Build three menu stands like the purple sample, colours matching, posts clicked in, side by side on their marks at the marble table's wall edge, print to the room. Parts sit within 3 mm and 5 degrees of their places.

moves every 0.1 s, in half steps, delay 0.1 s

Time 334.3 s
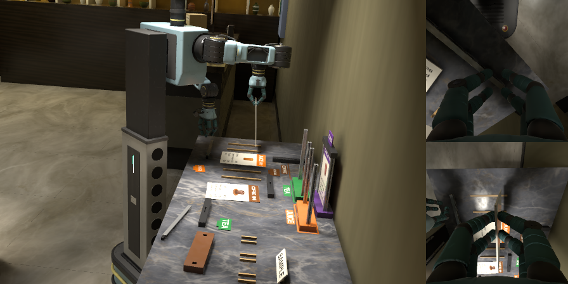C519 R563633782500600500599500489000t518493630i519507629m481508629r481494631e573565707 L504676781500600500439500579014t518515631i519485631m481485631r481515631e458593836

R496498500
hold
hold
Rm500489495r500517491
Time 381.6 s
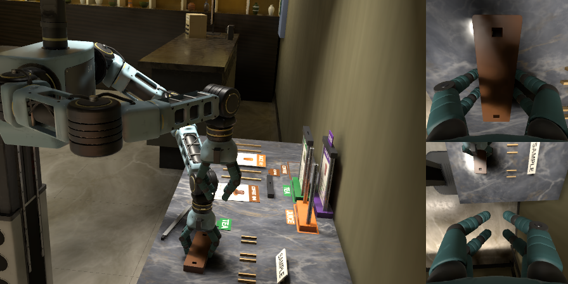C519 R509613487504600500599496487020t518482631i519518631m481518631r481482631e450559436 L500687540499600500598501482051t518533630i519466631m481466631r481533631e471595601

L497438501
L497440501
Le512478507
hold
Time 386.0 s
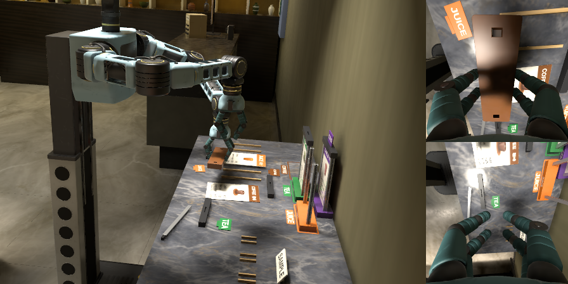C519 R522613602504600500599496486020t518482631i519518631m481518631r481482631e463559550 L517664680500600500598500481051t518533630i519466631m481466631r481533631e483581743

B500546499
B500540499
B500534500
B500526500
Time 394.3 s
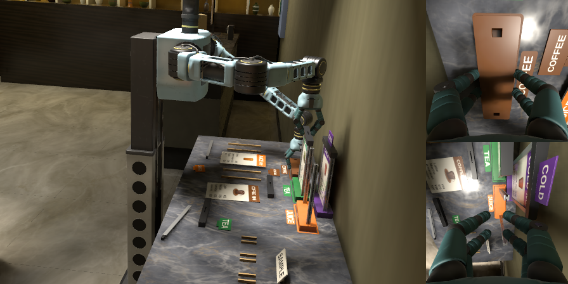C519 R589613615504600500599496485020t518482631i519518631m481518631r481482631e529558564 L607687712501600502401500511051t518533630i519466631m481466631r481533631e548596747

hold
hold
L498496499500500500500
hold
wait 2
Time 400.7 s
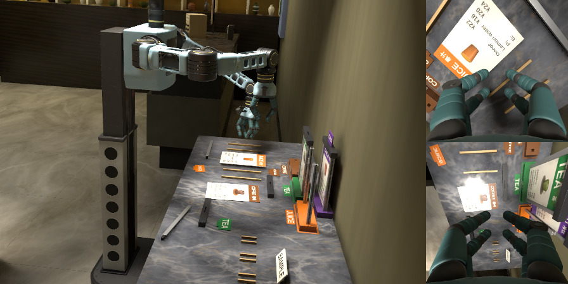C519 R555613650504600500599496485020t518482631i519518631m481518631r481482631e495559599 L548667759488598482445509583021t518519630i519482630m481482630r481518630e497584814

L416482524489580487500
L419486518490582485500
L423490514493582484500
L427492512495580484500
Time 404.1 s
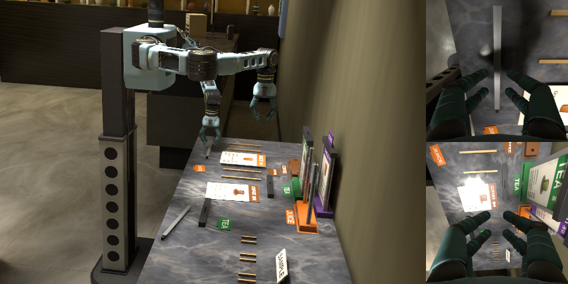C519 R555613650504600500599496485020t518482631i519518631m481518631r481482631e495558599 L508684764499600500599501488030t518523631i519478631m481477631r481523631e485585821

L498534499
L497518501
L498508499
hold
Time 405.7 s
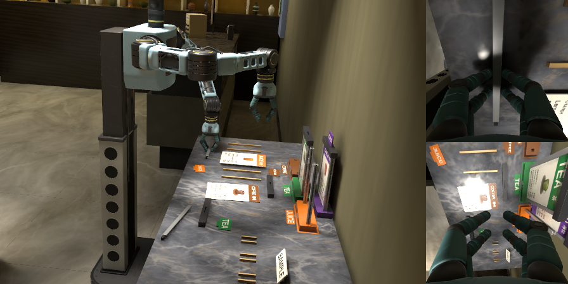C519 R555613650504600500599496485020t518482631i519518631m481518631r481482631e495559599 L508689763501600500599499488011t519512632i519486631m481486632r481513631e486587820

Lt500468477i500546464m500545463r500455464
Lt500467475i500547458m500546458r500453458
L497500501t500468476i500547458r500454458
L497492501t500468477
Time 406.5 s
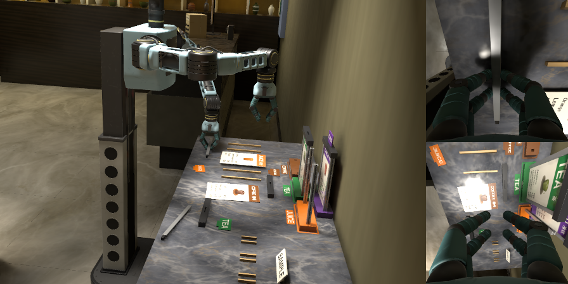C519 R555613650504600500599496485020t518482631i519518631m481518631r481482631e495558599 L508684763500600500599500488006t519510630i519488631m481488631r481511630e485584821

hold
hold
hold
hold
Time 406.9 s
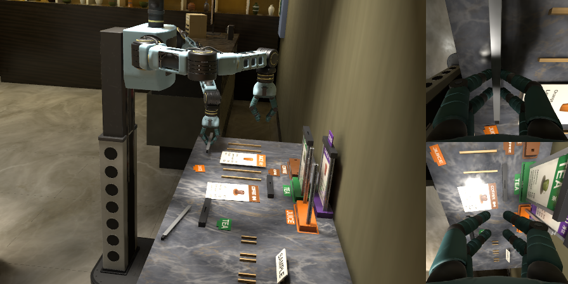C519 R555613650504600500599496485020t518482631i519518631m481518631r481482631e495558599 L508680763500600500599500488006t519510630i519488631m481488631r481511630e484582822

L505490498499512490500
L514480496496524479500
L533468491493540464500
L550458485492550454500
L574452479494556446500
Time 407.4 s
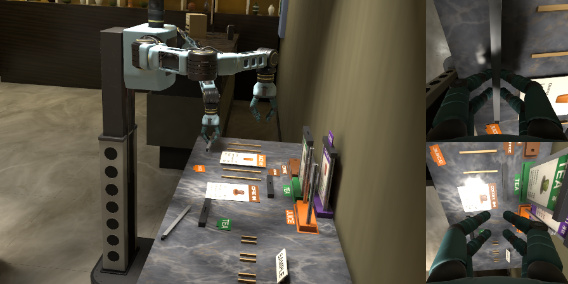C519 R555613650504600500599496485020t518482631i519518631m481518631r481482631e495558599 L511677763511599497596488475006t519510630i519488631m481488631r481511631e482580824

L591448473496560442500
L610446468500560438500
L624446464504558436500
L637448460508554433500
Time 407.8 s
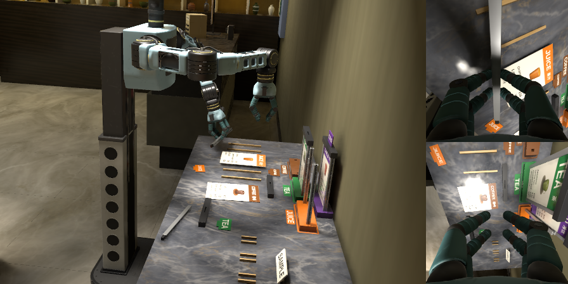C519 R555613650504600500599496485020t518482631i519518631m481518631r481482631e495558599 L526670758538592487576461448006t519510630i519488631m481488631r481511630e482578825

L646450456510548432500t500469479e537520479
L653452453515544433500
L656458450519540433500
L659462450525534431500
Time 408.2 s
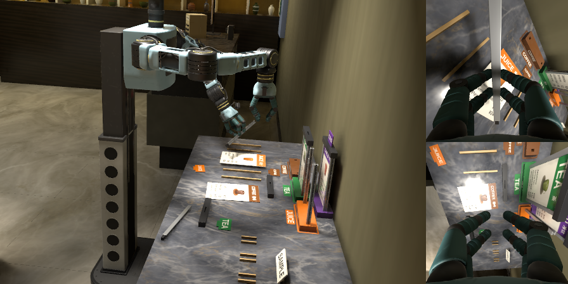C519 R555613650504600500599496485020t518482631i519518631m481518631r481482631e495559599 L550662752563575478543444429006t519510630i519488631m481488631r481511630e488581821

L659468445530530430500
L658472444535524430500
L655478445540518429500
L645484446546512430500
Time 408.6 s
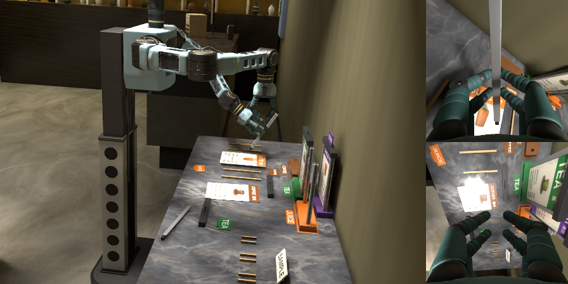C519 R555613650504600500599496485020t518482631i519518631m481518631r481482631e495559599 L575657743582552476509447416006t519510630i519488631m481488631r481511630e497591811

L635490447550506432500
L619494452553502434500
L602498457554496436500t500470480
L577500465549494445500
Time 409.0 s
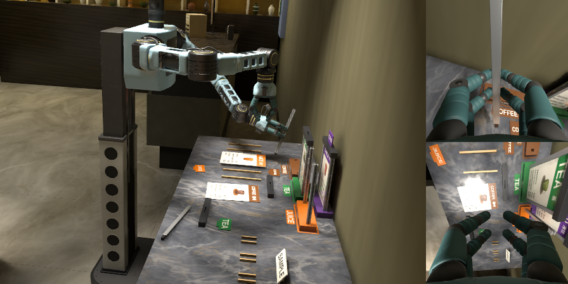C519 R555613650504600500599496485020t518482631i519518631m481518631r481482631e495559599 L597656736595524483490471405006t519510630i519488631m481488631r481510630e505601793

L554498473542494455500
L532498484530494467500
L518496489522496478500
L507496495512496486500
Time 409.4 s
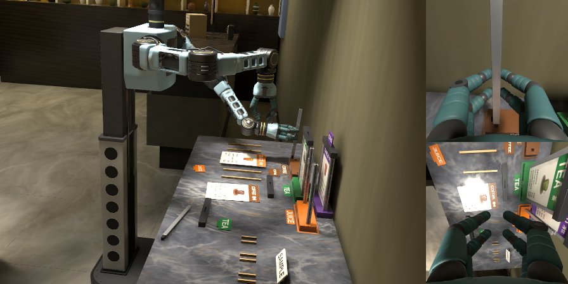C519 R555613650504600500599496485020t518482631i519518631m481518631r481482631e495559599 L606655732599504488489495401006t519510630i519488631m481488631r481510630e508605779

L504496497
hold
hold
hold
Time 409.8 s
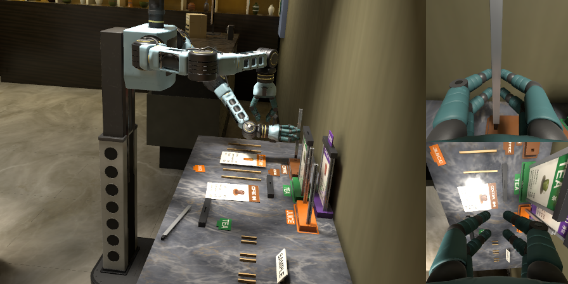C519 R555613650504600500599496485020t518482631i519518631m481518631r481482631e495559599 L607655731599500490490499401006t519510630i519488631m481488631r481510630e508606776

L497498501
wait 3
L497500505503500499500
L498502508
L499504511
L498504508
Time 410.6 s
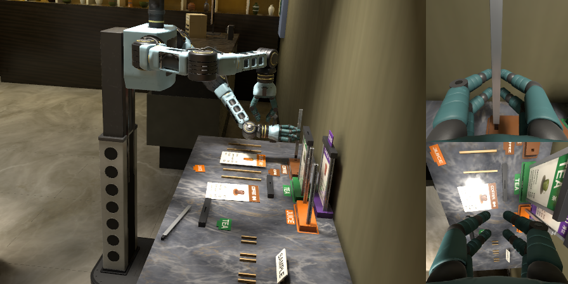C519 R555613650504600500599496485020t518482631i519518631m481518631r481482631e495559599 L607656732599500490490500401006t519510630i519488631m481488631r481510630e508606776

L497508505t500470481i500547457m500546457
L498510503
L496512503
L497512501
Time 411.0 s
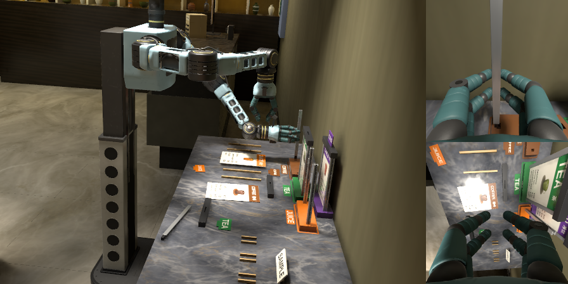C519 R555613650504600500599496485020t518482631i519518631m481518631r481482631e495559599 L607657733599500490490501401006t519510630i519488631m481488631r481510630e508606775

L497512501
L497498501
hold
hold
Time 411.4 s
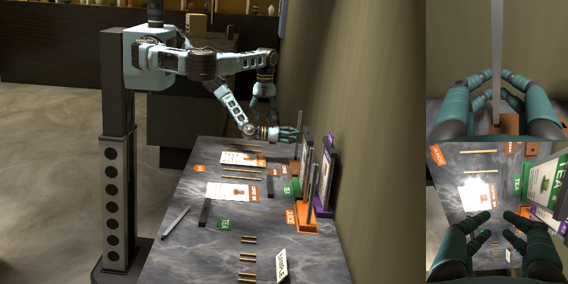C519 R554613650504600500599496485020t518482631i519518631m481518631r481482631e495559599 L607658733599499490490501401006t519510630i519488631m481488631r481510630e508607774

hold
hold
hold
L497490498
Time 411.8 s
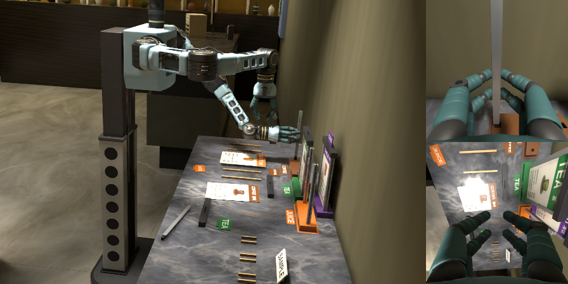C519 R555613650504600500599496485020t518482631i519518631m481518631r481482631e495559599 L607658733599500490490501401006t519510630i519488631m481488631r481510630e508607775

L497482498
L497480498
L497484501499498497500
hold
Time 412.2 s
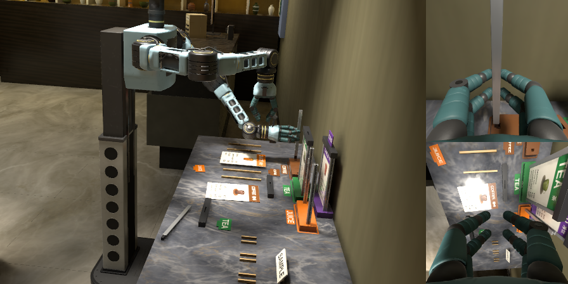C519 R555613650504600500599496485020t518482631i519518631m481518631r481482631e495559599 L607656733599500490490501401006t519510630i519488631m481488631r481510630e508606777

Lt500471482
L497498501500500500500
L497498501
hold
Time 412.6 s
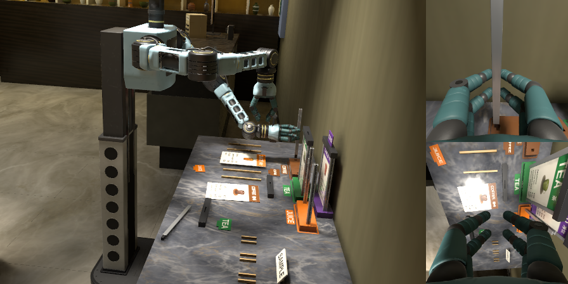C519 R555613650504600500599496485020t518482631i519518631m481518631r481482631e495559599 L607655733600499491491500400006t519510630i519488630m481488631r481510630e508606777

hold
hold
L497498501
L498502503
L498506503497502501500
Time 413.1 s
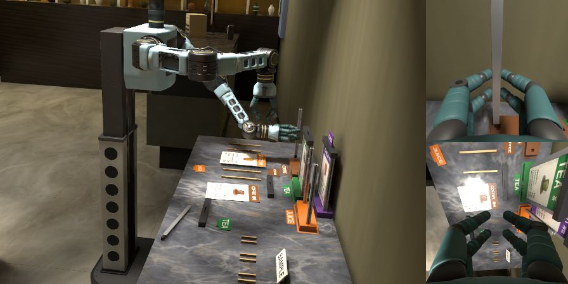C519 R555613650504600500599496485020t518482631i519518631m481518631r481482631e495559599 L607655733600499490490501400006t519510630i519488630m481488631r481510630e508606777

L498508503
L497510501
L497512501500500500500
L497512501
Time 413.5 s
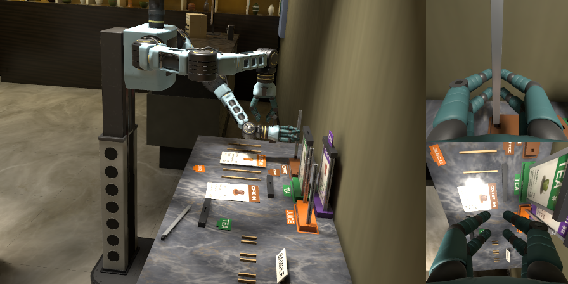C519 R555613650504600500599496485020t518482631i519518631m481518631r481482631e495559599 L607657733599500490490499401006t519510630i519488630m481488631r481510630e508606776

L497512501
L497498501
hold
hold
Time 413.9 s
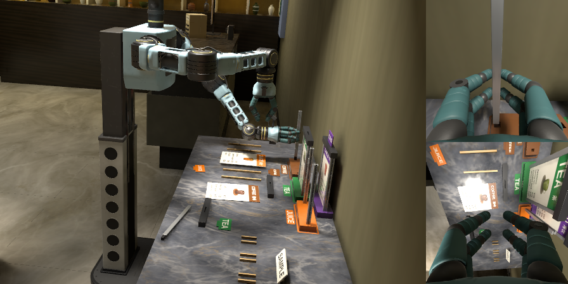C519 R554613650504600500599496485020t518482631i519518631m481518631r481482631e495559599 L607658733599499490490500401006t519510630i519488630m481488631r481510630e508607775

hold
hold
hold
L497496501
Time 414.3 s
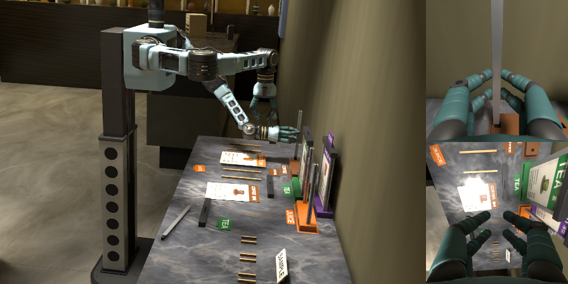C519 R555613650504600500599496485020t518482631i519518631m481518631r481482631e495559599 L607658733599500490490500401006t519510630i519488630m481488631r481510630e508607775

L498490499t500471483i500546456m500546456r500455458
L496482500
L496480500
L497482501
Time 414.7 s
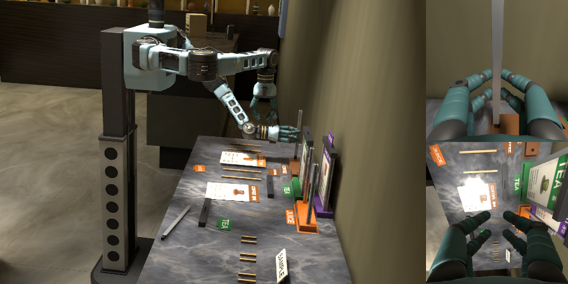C519 R555613650504600500599496485020t518482631i519518631m481518631r481482631e495559599 L607656733599500490490500401006t519511630i519488630m481488630r481510630e508606777

L497490501500500500500
hold
hold
hold
hold
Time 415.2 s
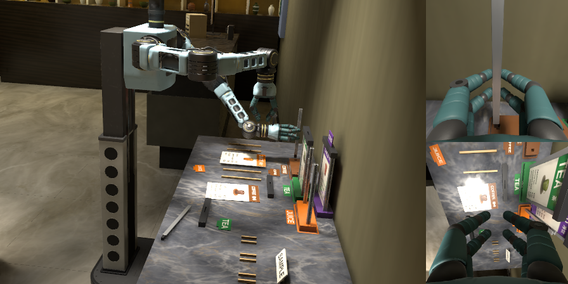C519 R555613650504600500599496485020t518482631i519518631m481518631r481482631e495559599 L607655733599500490490500401006t519511630i519488630m481488630r481510630e508606778

L497500501
L496504503
L496508503
L496510503
L497512501
L498512499
